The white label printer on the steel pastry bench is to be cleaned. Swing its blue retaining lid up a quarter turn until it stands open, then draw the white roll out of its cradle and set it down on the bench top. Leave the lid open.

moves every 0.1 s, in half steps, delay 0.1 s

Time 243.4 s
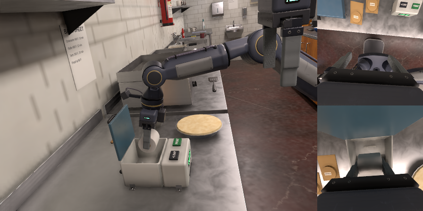C521 R480596422480598504519500598060e570531423 L548532350500600500519500598110e603500301

hold
hold
hold
hold
R508496526
R514494555499500501500
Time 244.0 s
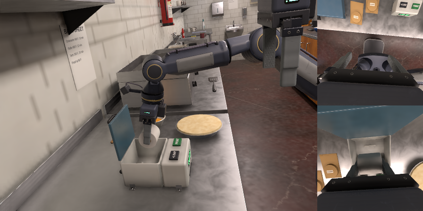C521 R480594422480598504519500598060e571530423 L548532350500600500519500598110e602500301

R521494580
R524494591
R522494598500502500500
R522496601
R522506601
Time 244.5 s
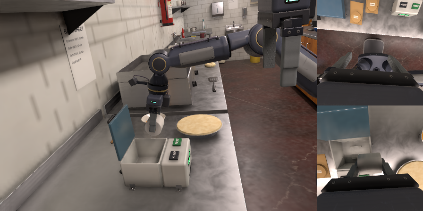C521 R485593442479598504519500598060e575528434 L548532350500600500519500598110e602500301

R519522592
R507550574
R496576548
R488590525
R486582508
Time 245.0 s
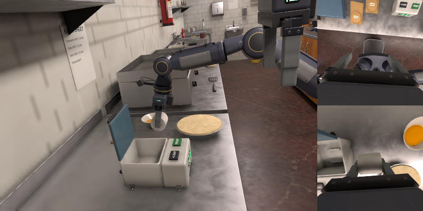C521 R487603464480598503519501598060e575533444 L548532350500600500519500598110e602500301

R489568500
R492556500
R496536501
R497522500
hold
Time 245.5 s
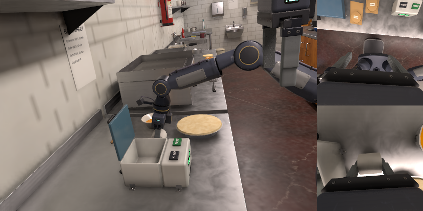C521 R484621466480598504520500598060e570542446 L548532350500600500519500598110e602500301

hold
hold
R503502497499500499528
hold
hold
R501500499499500501500
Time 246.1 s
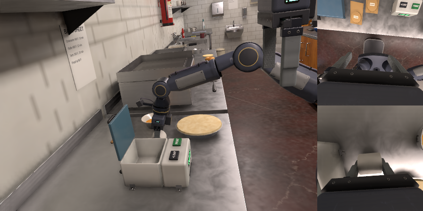C521 R484622466480598504520500598065e569543445 L548532350500600500519500598110e602500301

hold
hold
R506482497
R511456497
R517428498
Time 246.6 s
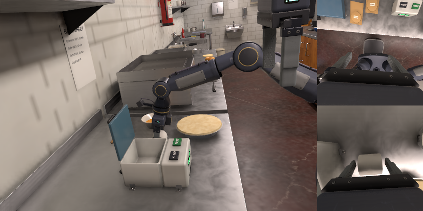C521 R484621466479598503520501598088e570542446 L547532350500600500519500598110e602500301

R521408496
R523402495
R520410495
R514436497
R508468500
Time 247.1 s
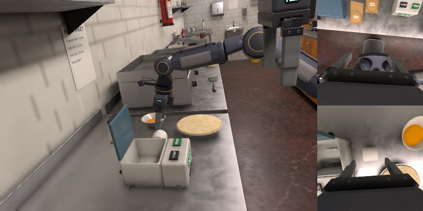C521 R489599465479598503520501598088e577531444 L548532350500600500519500598110e602500301

R504492499
hold
hold
hold
R501498499
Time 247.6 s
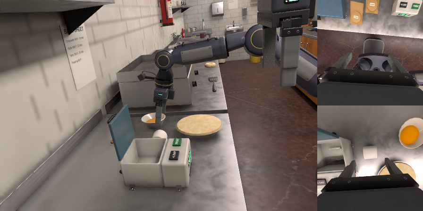C521 R489596465479598503520501598088e578530444 L547532350500600500519500598110e602500301

hold
hold
hold
hold
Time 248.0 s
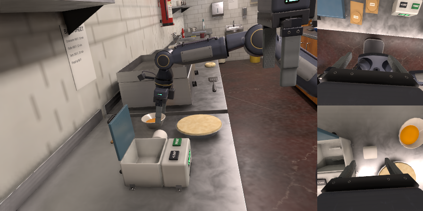C521 R489596465479598503520501598088e578530444 L548532350500600500519500598110e602500301

hold
hold
R501498499
hold
hold
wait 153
done
